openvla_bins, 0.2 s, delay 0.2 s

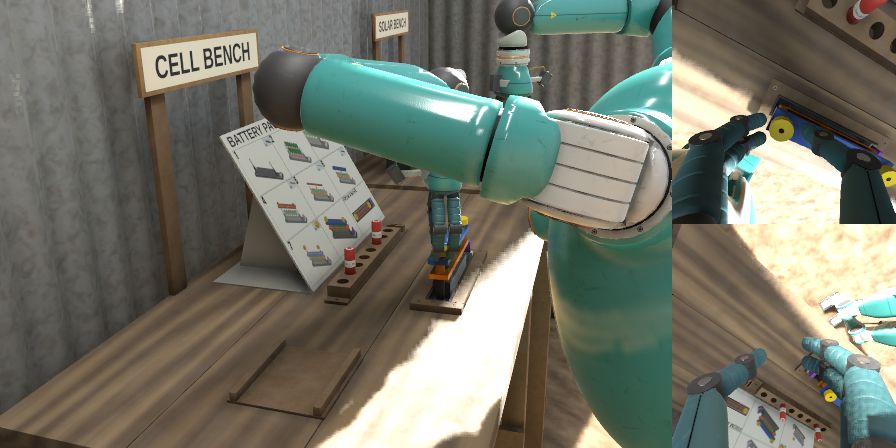R 336 -158 1329, 4 95 32, 36 28 -89, 38, tips 0 -28 145, 12 27 146, -12 27 146. L 162 31 1073, 3 95 31, -6 -31 95, 38, tips 0 28 145, 12 -27 147, -12 -27 146. Base. Camera 1322, -4 -95 -31

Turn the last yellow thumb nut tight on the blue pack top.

128 128 128 128 128 128 76 128 128 128 128 128 128 128 128 128 127 129 128 125 46 100 76 128 128 128 128 128 128 128 128 128 128 128 128
